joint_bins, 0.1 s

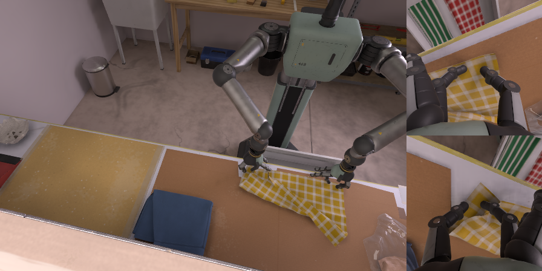R joints 89 32 -112 88 -69 -2 31, 558 -206 869, 2 -4 -100, -43 90 -5, 22, tips 0 -20 145, 23 102 129, 0 19 146, -23 101 131. L joints 91 32 -114 92 -68 -2 36, 542 202 873, 1 4 -100, 41 91 5, 24, tips 0 20 145, 23 -98 133, 0 -22 146, -23 -102 129. Torso joints 788. Base. Camera 1230 -285 1979, -59 -14 -79, -23 97 1

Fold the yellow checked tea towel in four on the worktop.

128 128 128 128 128 128 128 29 128 129 128 128 128 128 128 126 128 128 128 128 128 128 128 128 128 128 128 33 128 127 128 128 128 128 128 129 128 128 128 128 128 128 128 128
